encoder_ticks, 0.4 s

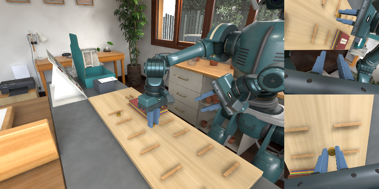R joints 69 28 -65 86 -111 102 -46, 519 -141 84, 2 0 -100, 99 13 2, 18. L joints 66 37 -68 122 -103 55 89, 389 -38 170, 13 -76 -64, 11 -63 77, 30. Torso joints 431. Base. Camera 809 232 423, -49 -76 -43, -84 55 -1
2831,2367,1312,3023,785,3209,1522,18,2798,2470,1272,3436,880,2676,3064,30,431,0,0,2048

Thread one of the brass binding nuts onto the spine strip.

2783,2565,1339,3182,837,3197,1390,0,2798,2469,1272,3437,879,2676,3065,30,432,0,0,2048
